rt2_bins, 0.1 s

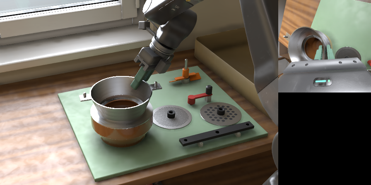R 609 -124 921, 36 34 -87, 10 -94 -33, 16. Camera -139 662 1571, 58 -62 -53, -73 -68 -1

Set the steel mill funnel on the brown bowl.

0 127 127 130 128 128 128 149
